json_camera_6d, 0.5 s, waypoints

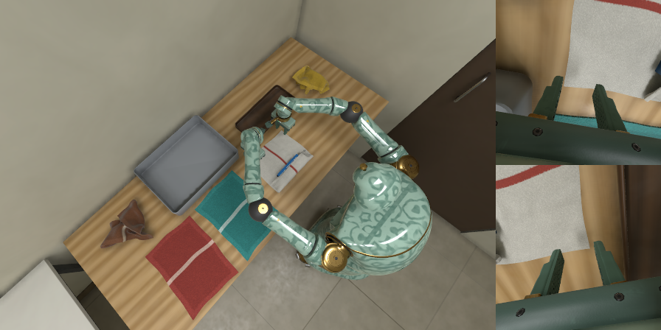R 170 -181 1243, 6 35 93, -73 -63 28, 41. L 26 -33 1191, 4 38 93, 72 63 -29, 41. Base. Camera 1180, -2 -33 -94
{"right": {"position": [0.170, -0.181, 1.243], "rotation": [-0.683, 0.697, -0.219, -0.728, -0.626, 0.280], "gripper": 0.041}, "left": {"position": [0.026, -0.033, 1.191], "rotation": [0.691, -0.680, 0.244, 0.721, 0.629, -0.290], "gripper": 0.041}, "base": [0.000, 0.000, 0.000]}

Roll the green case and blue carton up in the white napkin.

{"right": {"position": [0.164, -0.185, 1.248], "rotation": [-0.683, 0.696, -0.223, -0.730, -0.640, 0.240], "gripper": 0.041}, "left": {"position": [0.021, -0.037, 1.198], "rotation": [0.691, -0.681, 0.243, 0.722, 0.646, -0.246], "gripper": 0.041}, "base": [0.000, 0.000, 0.000]}
